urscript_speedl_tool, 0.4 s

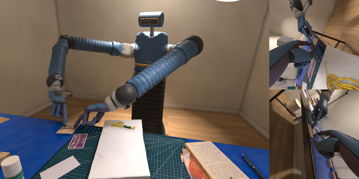R -370 360 593, -5 89 -46, 68 -30 -67, 0, tips 35 90 107, 30 119 142, 5 31 67, -9 29 61. L -186 353 504, -33 89 -32, 92 22 -33, 0, tips 35 -90 107, 30 -120 141, 6 -31 68, -9 -29 61. Camera 1103, 1 29 96, 100 -3 0

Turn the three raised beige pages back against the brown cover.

speedl(in_tool([0.005, -0.012, -0.005, 0.00, 0.00, 0.00]), a=5) # right
rq_move(255) # right
set_thumb([0.000, 0.000, 0.000]) # right
set_index([-0.001, 0.004, -0.002]) # right
set_middle([0.000, 0.000, 0.000]) # right
set_ring([0.000, 0.000, 0.000]) # right
speedl(in_tool([0.004, -0.004, -0.001, 0.00, 0.00, 0.00]), a=5) # left
rq_move(255) # left
set_thumb([0.000, 0.000, 0.000]) # left
set_index([0.000, 0.003, 0.001]) # left
set_middle([0.000, 0.000, 0.000]) # left
set_ring([0.000, 0.000, 0.000]) # left
